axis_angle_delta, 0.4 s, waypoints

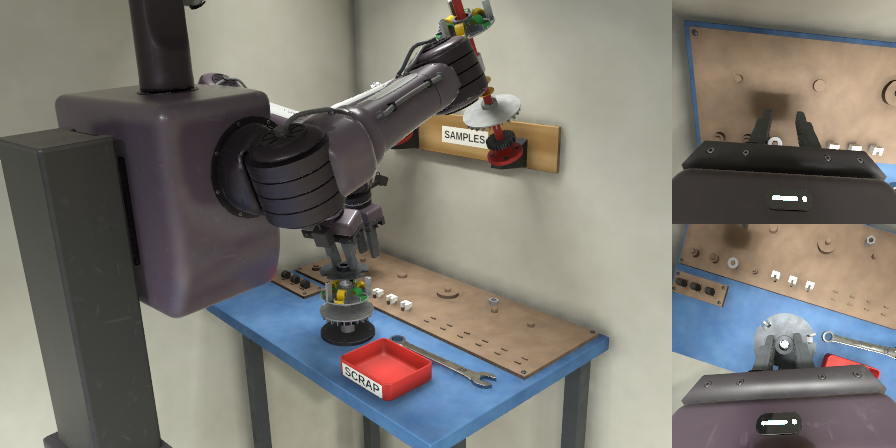R 428 61 1006, 40 11 -91, 26 -97 0, 25. L 663 213 924, 21 -2 -98, -12 -99 0, 34. Base. Camera -411 -786 1472, 66 68 -31, 70 -71 -5

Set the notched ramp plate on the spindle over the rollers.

right position: 0.0 0.0 -2.0; gripper: 0.1
left position: 0.0 0.0 0.0; rotation: -0.40 -0.92 0.05 0.2
base: 0.0 0.0 0.0
